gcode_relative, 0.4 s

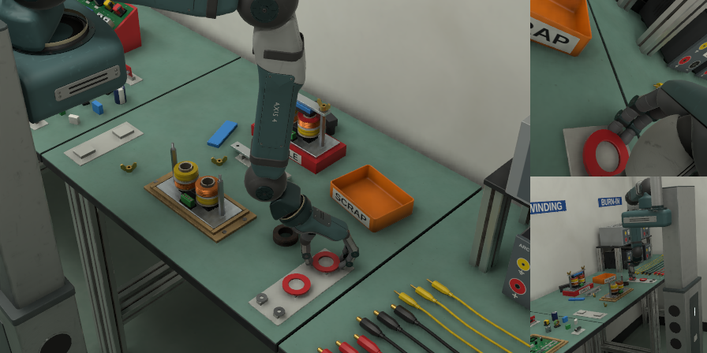R 400 -299 20, 1 -1 -100, 73 -69 1, 48, tips 15 14 124, 24 77 125, 6 77 126. Base. Camera -419 -1095 1136, 50 60 -62, 76 -65 -1

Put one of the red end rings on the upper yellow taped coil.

G91 G1 X-1.2 Y3.0 Z23.2 A-0.1 B0.0 C0.2 S31.0
M100 (thumb) 0.2 11.6 -2.7
M100 (index) -0.5 -7.9 -1.4
M100 (middle) 0.0 -6.7 -2.0
